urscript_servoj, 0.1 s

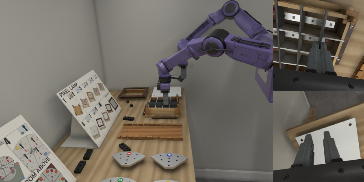R joints 144 19 0 94 -5 -58 18, 531 -341 130, 0 0 -100, 0 100 0, 23. L joints 113 -15 27 54 -2 -72 65, 591 -13 69, 0 0 -100, -17 99 0, 2. Torso joints 776. Base. Camera 348 1060 531, 34 -88 -33, -94 -33 -8
servoj([2.5058, 0.3348, 0.0073, 1.6430, -0.0876, -1.0115, 0.3067]) # right
rq_move(192) # right
servoj([1.9696, -0.2702, 0.4689, 0.9392, -0.0305, -1.2565, 1.1373]) # left
rq_move(250) # left
set_torso([0.776])
set_base([0.000, 0.000, 0.0000])

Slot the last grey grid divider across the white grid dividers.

servoj([1.9587, -0.2733, 0.4637, 0.9351, -0.0349, -1.2459, 1.1339]) # left
rq_move(255) # left
